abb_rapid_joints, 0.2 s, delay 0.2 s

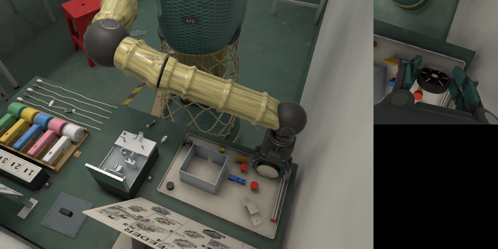R joints 98 -5 73 82 99 73 -80, 688 322 47, 0 0 -100, 25 97 0, 71. Torso joints 609. Base. Camera 1140 167 815, -59 -13 -79, -17 98 -4
MoveAbsJ [98.1,-5.4,73.2,82.4,99.0,73.5,-79.9], vmax, fine, tool0;
g_MoveTo 70.7;
Set_torso [609.1];
Set_base [0.0,0.0,0.0];

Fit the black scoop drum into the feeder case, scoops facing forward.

MoveAbsJ [100.9,-3.3,75.2,84.3,101.0,75.7,-80.3], vmax, fine, tool0;
g_MoveTo 61.9;
Set_base [0.1,0.0,0.0];
